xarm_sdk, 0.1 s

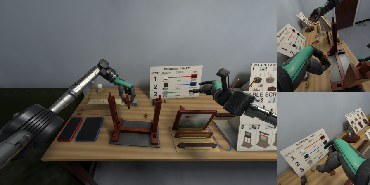R 576 -308 1050, 73 43 -53, 58 -80 15, 47, tips 15 4 124, 15 89 126, 6 43 74, -10 40 66, -21 39 60. L 545 56 979, -37 -12 -92, -16 99 -6, 7, tips 15 -35 124, 24 -56 125, 7 -56 126, -10 -42 56, -22 -42 51. Base. Head 0 30. Camera 136 0 1335, 81 0 -59, 0 -100 0
right.set_servo_cartesian([576.2, -307.6, 1050.3, 164.0, -56.5, 49.1])
right.set_gripper_position(413)
right.move_thumb(15.2, 4.4, 124.4)
right.move_index(14.7, 88.9, 125.5)
right.move_middle(6.5, 43.3, 73.9)
right.move_ring(-10.1, 39.9, 66.0)
right.move_little(-21.3, 38.8, 59.7)
left.set_servo_cartesian([545.3, 56.5, 979.0, -176.2, -22.8, -172.5])
left.set_gripper_position(60)
left.move_thumb(15.4, -34.6, 123.8)
left.move_index(23.9, -56.4, 125.1)
left.move_middle(6.6, -56.4, 125.8)
left.move_ring(-10.3, -42.0, 56.1)
left.move_little(-21.7, -41.7, 51.2)
base.move(0.0, 0.0, 0.0)
head.move(0.0, 30.0)

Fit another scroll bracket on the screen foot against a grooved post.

right.set_servo_cartesian([578.5, -317.4, 1041.6, 172.9, -48.4, 42.3])
right.move_thumb(15.1, 4.5, 124.4)
right.move_index(14.8, 89.1, 125.5)
right.move_middle(6.5, 43.5, 73.6)
right.move_ring(-10.3, 40.4, 65.9)
right.move_little(-21.0, 38.7, 59.8)
left.set_servo_cartesian([542.9, 87.5, 943.0, -178.1, -16.7, -178.9])
left.set_gripper_position(0)
left.move_thumb(16.2, -51.8, 117.7)
left.move_index(22.0, -48.7, 121.8)
left.move_middle(5.4, -45.9, 121.5)
left.move_ring(-10.1, -41.9, 56.4)
left.move_little(-21.2, -41.7, 51.2)
